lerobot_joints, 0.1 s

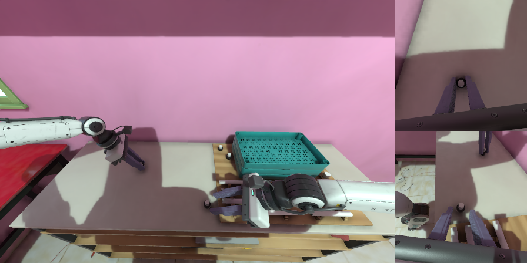R joints 79 62 -110 132 -116 28 2, 347 -63 40, 19 67 -72, 96 -27 0, 42. L joints 100 52 -124 89 114 -50 134, 520 258 20, 11 -32 -94, -94 -33 0, 23. Torso joints 299. Base. Head 0 40. Camera 155 0 518, 77 0 -64, 0 -100 0
{"right_j1.pos": 78.9, "right_j2.pos": 61.8, "right_j3.pos": -109.9, "right_j4.pos": 132.3, "right_j5.pos": -116.4, "right_j6.pos": 28.2, "right_j7.pos": 2.1, "right_grip.pos": 33, "left_j1.pos": 100.5, "left_j2.pos": 51.9, "left_j3.pos": -124.0, "left_j4.pos": 89.0, "left_j5.pos": 113.6, "left_j6.pos": -49.5, "left_j7.pos": 133.8, "left_grip.pos": 18, "t1.pos": 298.7, "forward.pos": 0.0, "left.pos": 0.0, "turn_left.pos": 0.0, "pan.pos": 0.1, "tilt.pos": 39.6}

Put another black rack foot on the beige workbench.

{"right_j1.pos": 89.8, "right_j2.pos": 67.6, "right_j3.pos": -111.2, "right_j4.pos": 135.8, "right_j5.pos": -101.5, "right_j6.pos": 38.0, "right_j7.pos": -8.1, "right_grip.pos": 21, "left_j1.pos": 100.3, "left_j2.pos": 51.9, "left_j3.pos": -124.1, "left_j4.pos": 88.9, "left_j5.pos": 113.5, "left_j6.pos": -49.3, "left_j7.pos": 133.7, "left_grip.pos": 33, "t1.pos": 298.1, "forward.pos": 0.0, "left.pos": 0.0, "turn_left.pos": 0.0, "pan.pos": 0.1, "tilt.pos": 39.6}
